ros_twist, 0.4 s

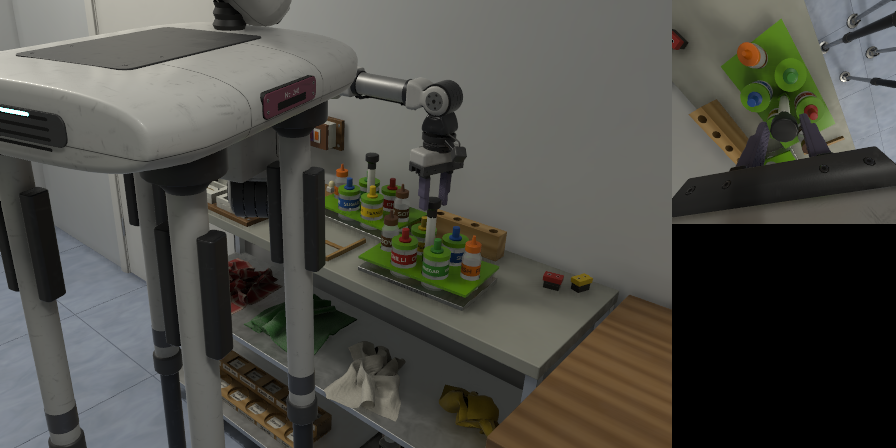R 522 -258 185, 0 0 -100, -86 52 0, 43. Base. Camera -710 -616 709, 82 39 -42, 44 -90 2

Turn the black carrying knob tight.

twist: {linear: {x: 0.000, y: 0.000, z: 0.000}, angular: {x: 0.00, y: 0.00, z: -0.01}}
gripper: {position: 0.003}
cmd_vel: {linear: {x: 0.000, y: 0.000}, angular: {z: 0.000}}
